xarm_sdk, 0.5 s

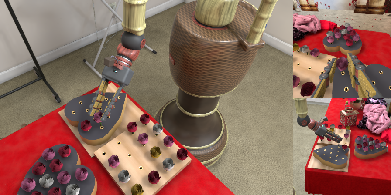R 576 265 128, 60 57 -56, 69 -73 0, 31. Camera 561 750 747, -19 -62 -76, -96 29 0
arm.set_servo_cartesian([575.7, 264.9, 127.6, -179.7, -55.7, 43.0])
arm.set_gripper_position(199)

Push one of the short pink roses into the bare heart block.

arm.set_servo_cartesian([574.4, 263.5, 119.3, -180.9, -56.5, 44.0])
arm.set_gripper_position(178)
